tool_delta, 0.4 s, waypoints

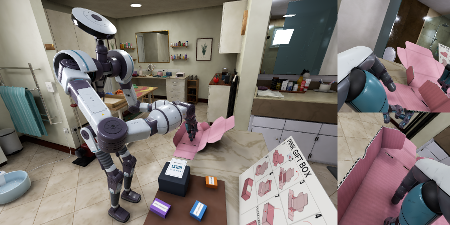R 150 557 901, 10 98 -18, 46 12 88, 16, tips 22 32 153, 22 84 156, 9 54 93. L 166 552 1185, -2 47 -88, -90 38 22, 17, tips 21 -32 153, 23 -84 155, 9 -55 93. Base. Camera 585, -1 38 93, 100 3 0

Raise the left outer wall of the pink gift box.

R503502513502501500509t500500500i498518501 L455496459494506499501t500500500i500500500m500500500 B500500500
